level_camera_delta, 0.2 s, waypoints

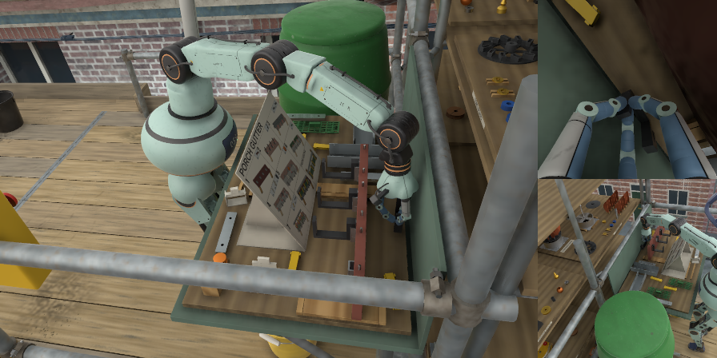R 247 790 725, 7 99 -12, -24 13 96, 6, tips 0 -10 146, 9 5 145, -10 6 146. Base. Camera 879, -7 65 76, 99 11 0

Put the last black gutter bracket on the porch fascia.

R498454499500502500494t500511494i488493492m515491491 B500500500
